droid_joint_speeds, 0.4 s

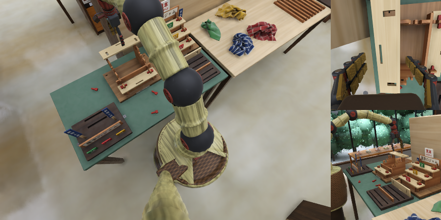R joints 2 35 20 56 0 61 89, 807 -19 258, 12 0 -99, -99 0 -12, 93. Torso joints 248. Base. Camera 27 160 911, 29 -21 -93, -57 -82 0

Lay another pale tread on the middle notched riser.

[0.00, 0.25, -0.09, -0.20, 0.00, 0.24, 0.00, 0.29, 0.000, 0.000, 0.000, 0.000]
